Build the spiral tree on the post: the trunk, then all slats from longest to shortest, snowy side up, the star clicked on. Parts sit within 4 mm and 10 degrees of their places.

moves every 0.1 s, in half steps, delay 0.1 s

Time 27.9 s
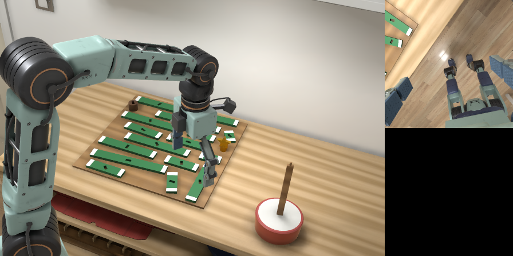C538 R510695467500600499550500413138e445600412

hold
B502500504
B506499513
B512498526
B518498538
B524498549
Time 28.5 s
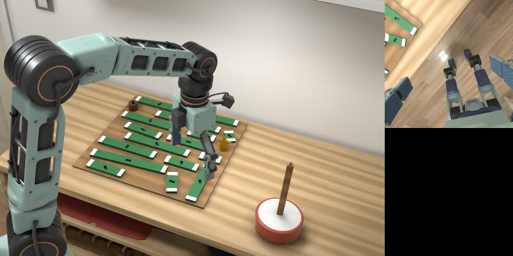C538 R509695474500600500556500417138e449600416

B528497559
B531497567
B534497571
B535497573
B536497575
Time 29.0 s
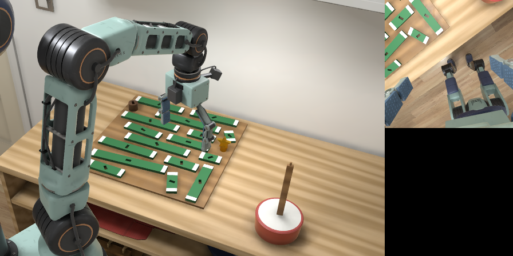C538 R502695505500600499577499436138e459600430

B534497573
B532497569
B529497562
B525497553
B520498543
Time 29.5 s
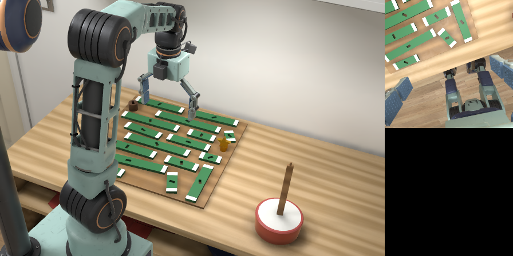C538 R491695527500600499589499455138e466600446

B515499532
B509499520
hold
hold
hold
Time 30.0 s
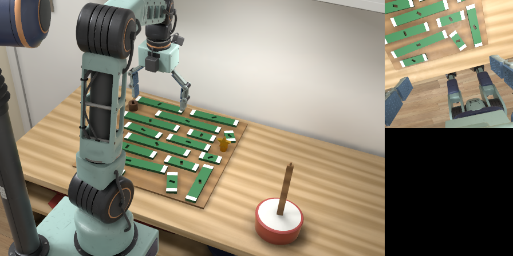C538 R486695533500600500592499461138e467600450

hold
R499502504500500500460
R493504518500500500460
R488510537501502498460
R480520562507504495460
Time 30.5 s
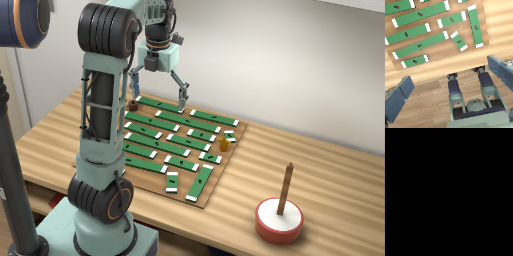C538 R485696537501600500592499460121e468601454

R472526581514506493460
R467534590515508491460
R468538593516508490460
R468542593518508491473
R468542593518510491500
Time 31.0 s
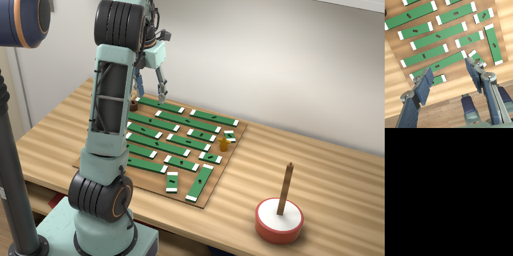C538 R477706561509599512588497453051e471606469

R469544591518510491500
R469548591518508491500
R471548588516508490500
R471548588517510488500
R470550590519510490500
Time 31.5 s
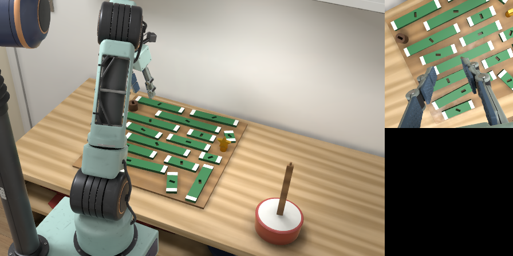C538 R469719585520595524583496445052e466616488

R470552587518508491500
R471554585518508491500
R473556586519510490500
R473558586519510490500
R472560584516508490500
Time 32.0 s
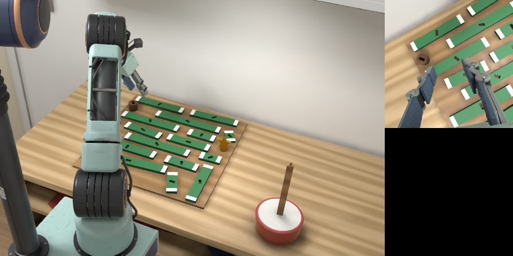C538 R460736611532587537577498437052e454633506

R475562581516508490500
R476564576516508490500
R478564565514506493500
R484556551
R492544535
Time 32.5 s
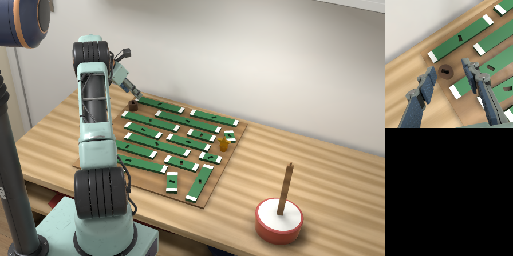C538 R454752628539581543574500432052e443658518

R496532517
R498516506
hold
R500500500
hold
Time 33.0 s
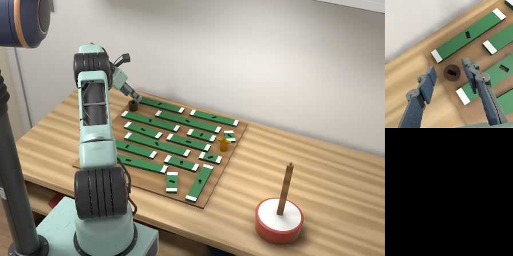C538 R454755629539581543574500433052e443663520

R500502500
R503514500501500498500
R504530501
R502538501
R503540500
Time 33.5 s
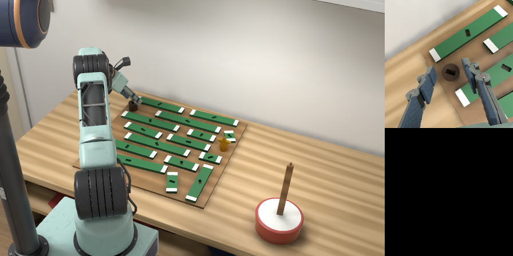C538 R454762630540581544574500433052e442666521

R501532498
R500522500
R499510502
hold
hold
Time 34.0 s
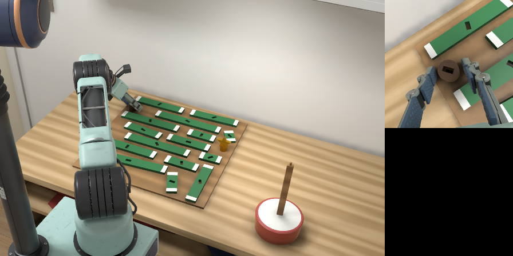C538 R454766630540581544574500433052e442670522

R501500498500502500473
hold
R500500500
hold
hold
hold
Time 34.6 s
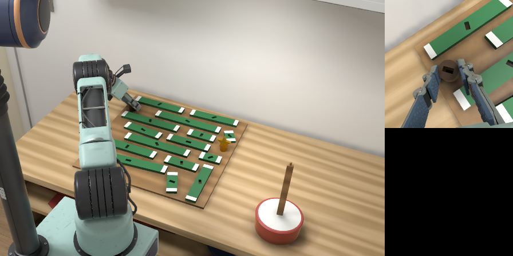C538 R454766630540581544573500432034e442670522

hold
hold
R503484497
R508464491
R523446472500508500500e513440487
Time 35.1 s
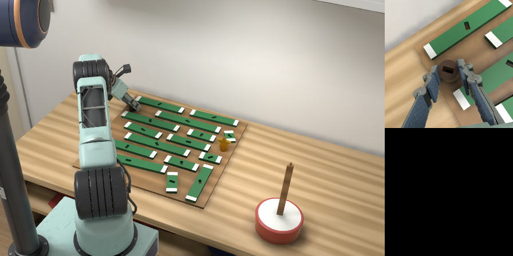C538 R455762629540580544574500432034e442666521

R539444452498518499500
R552444440498526499500
R557448431497534500500
R561454426497538500500
R562456424498538499500
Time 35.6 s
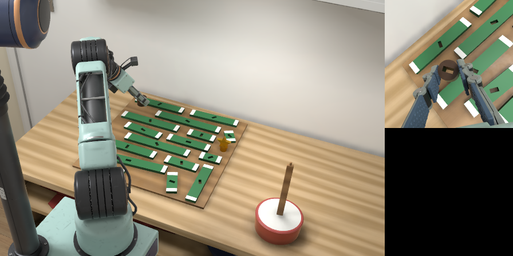C538 R469748612550581532554500416034e444647514

R562458424498538499500
R562460424498538499500
R565462424498540499500
R564464423500538500500
R564464423500538500500
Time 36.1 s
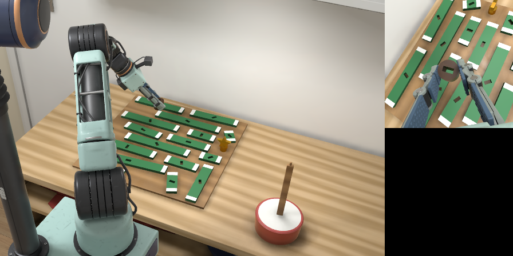C538 R486737592558580514522501402034e447635506

R564466423498538499500
R562468424497538500500e527472480
R564468423497538500500e529472480
R564468423498538499500e525474479
R561468423498538499500
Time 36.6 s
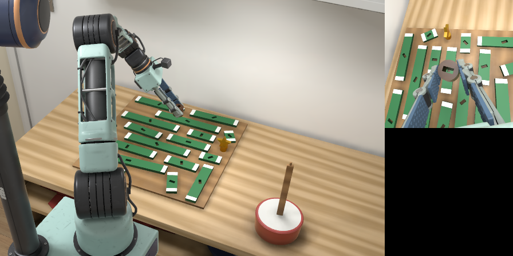C538 R501728572559580495490501400034e453626500

R561468423498536499500
R564470423500536500500
R562470424500536500500
R562470424498538499500
R561472423497538500500
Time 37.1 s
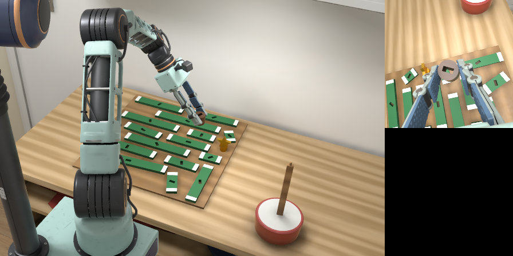C538 R520719549553580473454501411034e460620494

R564472423499536502500
R564472423500536500500
R562472422498536499500
R562472422498536499500
R562472422500538500500
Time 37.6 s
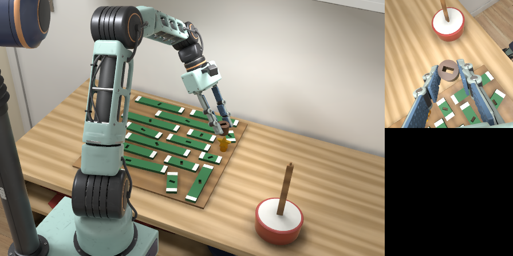C538 R537711527541580456426501432034e468617489

R564472423500538500500
R564474423498536499500
R564476423498536499500
R564476423498534499500
R565476421500528500500
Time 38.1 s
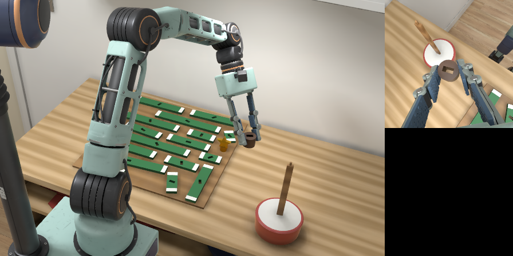C538 R555704506523580445407501462034e479617487

R562478424500520500500
R554482431498510499500
R548486441498504499500
R536490457
R524494474e513494485
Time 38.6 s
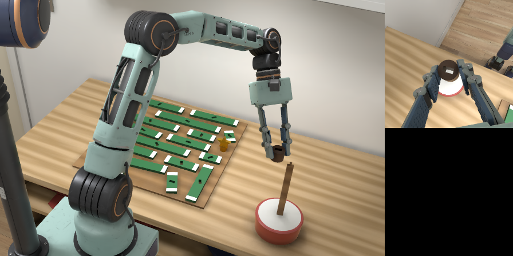C538 R568700489517580443404500472034e486617483

R510498488e507496488
R503500497e501498496
R500500500e497500500
hold
R502500501
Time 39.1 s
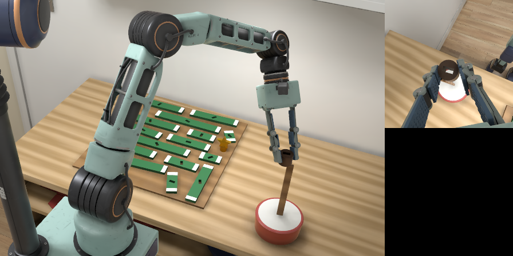C538 R570699487518580443404501472034e487616482

R512500507500498500500
R523502513501496498500
R524508515
R518512510500498500500
R509514505500498500500
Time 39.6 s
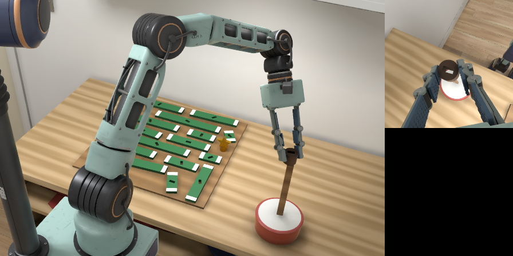C538 R575700489519580443405501470034e490619484

R503514503
R500514500
R500514500
R500512500
R500512500
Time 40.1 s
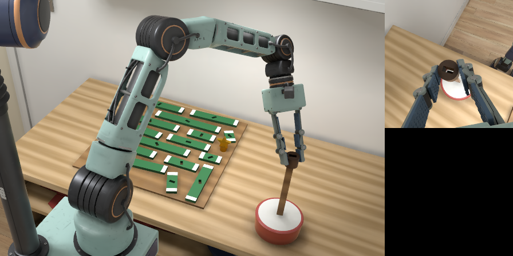C538 R576704489519580443405501469034e491620485

hold
R500502500
hold
hold
R500516500
R500534500
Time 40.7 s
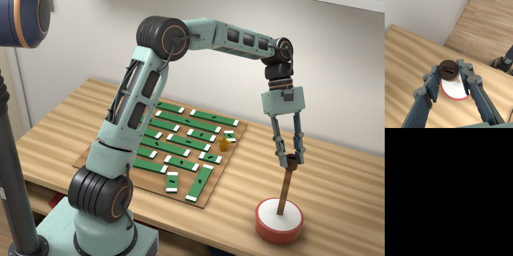C538 R575707489519580444405501469034e491621486

R500556500
R500570500
R500578500
R500580500
R500580500
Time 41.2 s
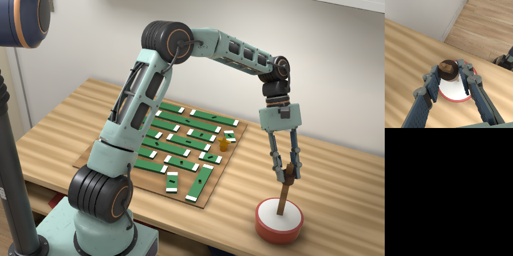C538 R576723489519580443405501469034e494627492

R500580500
R500580500
R500576500
R500566500
R500552500
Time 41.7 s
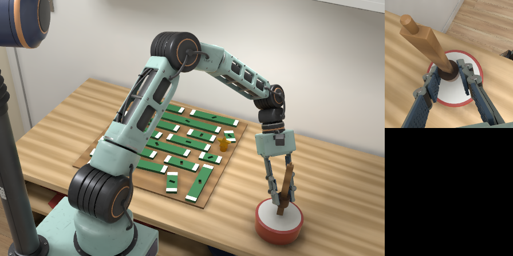C538 R576745489519580443405501469034e499638499

R500538500
R500524500
R500510500
hold
hold
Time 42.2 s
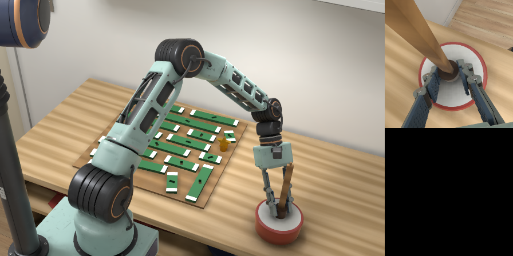C538 R576753489519580444405501469034e500641500

R500500500500500500510
R500500500500500500509e507498495
hold
hold
R497498510
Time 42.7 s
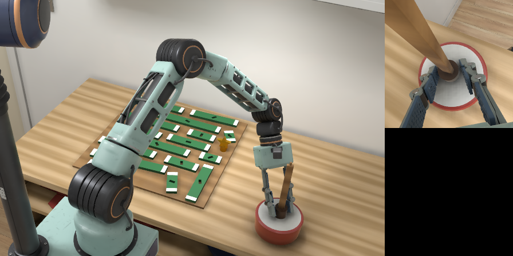C538 R576753489519580444405501469043e501640500

R491496526500498500500
R479492550503494503500
R466490573506486508500
R456488585510480510500
R446486588511478512500
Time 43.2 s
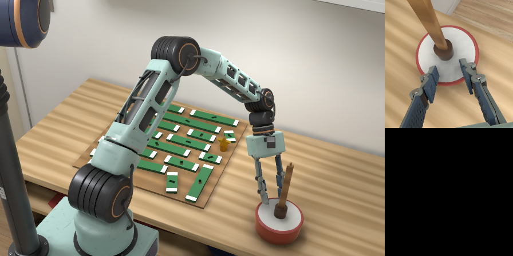C538 R567750507521584451409498458043e496638501

R437488583513476513500
R432490579513476513500
R425492575513476513500
R420494569513476513500
R415494562513476513500
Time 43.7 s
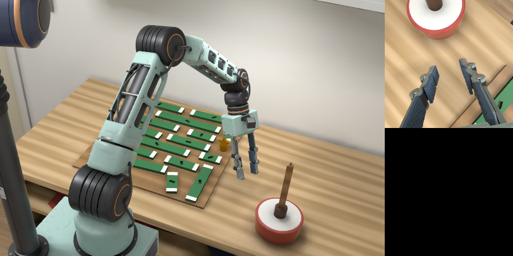C538 R549748526520591464421494440043e487631499

R412496557513476513500
R408498551513476513500e478474482
R404500548513476513500e480474481
R403500542513476513500
R400502537511476515500
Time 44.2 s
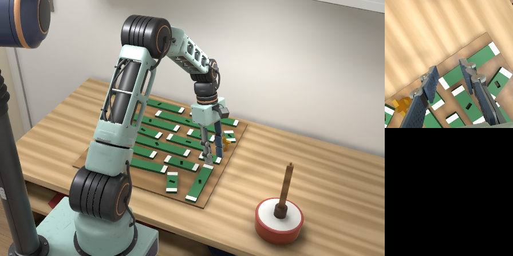C538 R521748541515597481440494420043e480624495

R398506532511476515500
R401508529513476513500
R397510524513476513500
R398510520513476513500
R399516515510478513500
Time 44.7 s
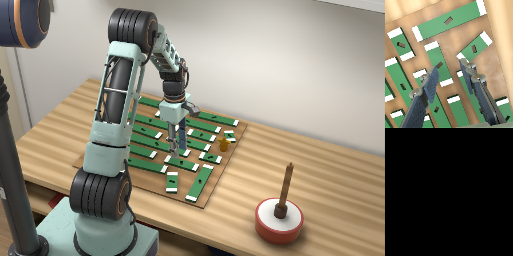C538 R493750548507600494460497408043e473619491

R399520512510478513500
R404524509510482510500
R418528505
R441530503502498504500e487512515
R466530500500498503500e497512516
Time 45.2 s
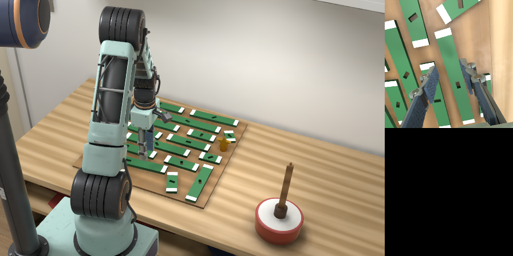C538 R471758550501600500470500405043e468620493

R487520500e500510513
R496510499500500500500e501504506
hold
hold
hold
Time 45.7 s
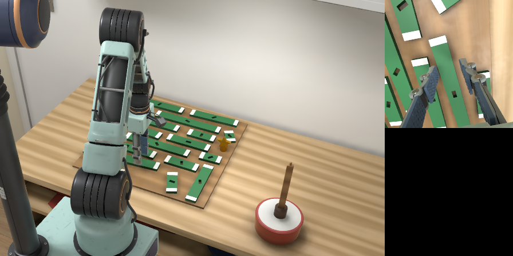C538 R470760550501600500470500404043e468621494

R493508505
R488518508
R491524508
R495526503
R497524500
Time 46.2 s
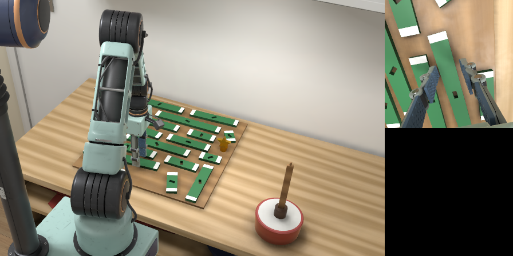C538 R468764551501600500470500404043e467624498

R500518500
R500510500500500500479
hold
hold
hold
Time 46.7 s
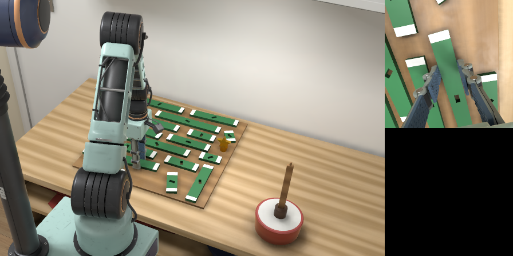C538 R468767551501600500470500404033e467626499

hold
hold
hold
hold
R503482500
R508460496
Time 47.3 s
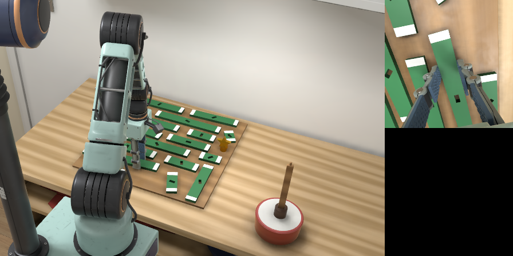C538 R468767551501600500470500404032e467625498

R523438485
R540426473
R555424468500498500500
R562426463
R566432461499498502500
